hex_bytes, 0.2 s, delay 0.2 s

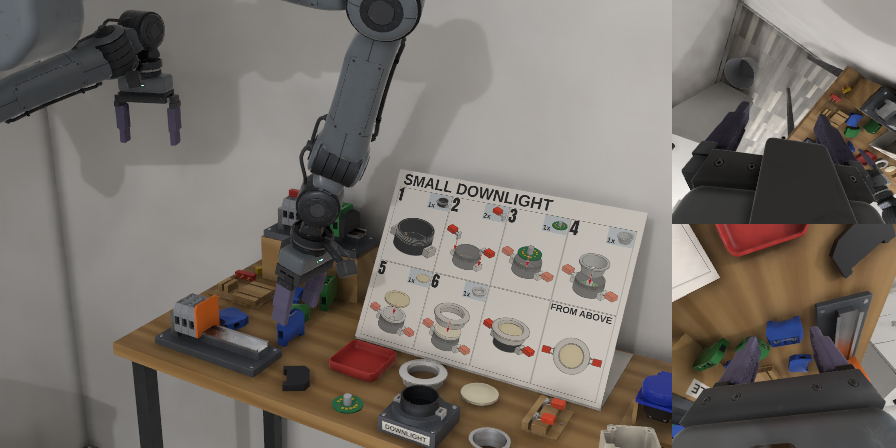R -68 641 1282, -21 97 15, -58 0 -81, 70. L -367 439 1623, 0 100 0, 98 0 -20, 94. Base. Camera 707, 0 36 93, 100 0 0

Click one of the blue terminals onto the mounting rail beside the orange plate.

82A7F988E8167F27FA41D800800800800800800000800800800
